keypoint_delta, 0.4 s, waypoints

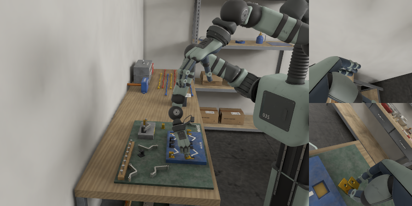R 160 672 1016, 11 99 12, 21 9 -97, 4, tips 13 27 104, 13 51 105, 6 37 53, -9 36 47. L 115 198 658, 0 100 0, 90 0 43, 81, tips 13 10 103, 18 -89 104, 3 -89 105, -11 -90 102. Base. Camera 1613, 1 38 93, 100 -2 0

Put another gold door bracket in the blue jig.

R517507525516495508504498516t501511496i502490496m500500500r500500500 L500500500500500500500500500 B500500500
